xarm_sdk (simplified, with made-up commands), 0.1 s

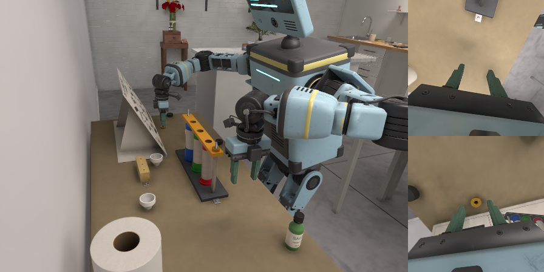R 451 -402 931, 0 0 -100, 7 100 0, 50. L 373 350 1072, 0 0 -100, -100 -2 0, 52. Base. Camera 706 910 1513, -31 -84 -45, -94 33 4
right.set_servo_cartesian([451.4, -402.2, 930.9, -179.8, 0.0, 176.1])
right.set_gripper_position(386)
left.set_servo_cartesian([373.2, 349.9, 1072.3, 179.9, 0.1, -88.8])
left.set_gripper_position(401)
base.move(0.0, 0.0, 0.0)

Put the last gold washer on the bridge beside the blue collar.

right.set_servo_cartesian([451.4, -402.2, 922.9, -179.8, 0.0, 176.1])
left.set_servo_cartesian([373.0, 349.7, 1072.5, 179.9, 0.1, -88.8])
base.move(0.1, 0.0, 0.0)
